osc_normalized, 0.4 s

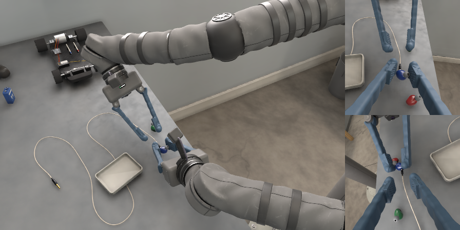R 555 -389 54, -16 76 -63, 97 -1 -26, 28. L 547 -334 45, -9 -86 -50, -99 10 0, 21. Camera 801 93 711, -37 -56 -74, -85 53 2

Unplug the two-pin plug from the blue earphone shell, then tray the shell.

[-0.023, 0.056, -0.098, 0.005, -0.023, -0.014, 0.73, 0.000, 0.000, 0.000, 0.000, 0.000, 0.000, 0.82]
